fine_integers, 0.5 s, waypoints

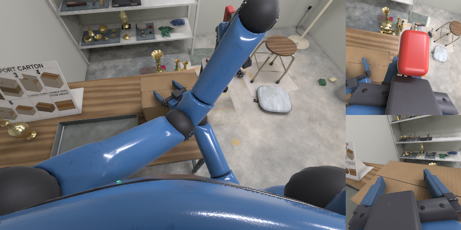R 540 34 226, 79 58 -20, 59 -81 0, 94. L 570 -176 449, 64 -1 -77, 7 -100 7, 26. Base. Head 0 62. Camera 94 0 806, 47 0 -88, 0 -100 0
54027,3443,22557,-20633,-6699,-16843,9400,56990,-17606,44872,29091,1332,10543,2613,0,0,0,-11,10807

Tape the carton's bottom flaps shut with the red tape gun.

53941,3508,22045,-20768,-6757,-16674,9400,57060,-18287,40719,29376,1604,10784,0,4,4,2,-15,10805
